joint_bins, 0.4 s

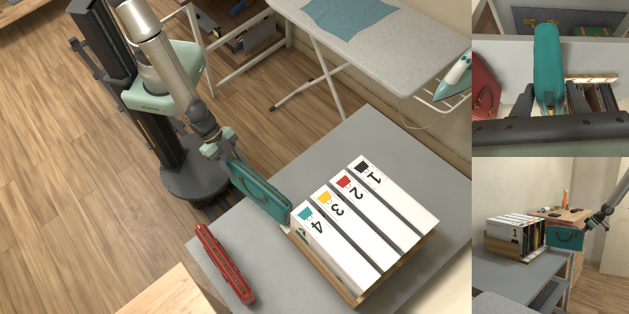R joints 52 22 11 134 -24 -14 9, 427 -302 147, 55 -28 -79, 46 89 0, 47. Torso joints 545. Base. Camera 714 -774 1142, -26 44 -86, 95 29 -13

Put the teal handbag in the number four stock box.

131 129 132 128 122 128 129 87 128 128 128 128
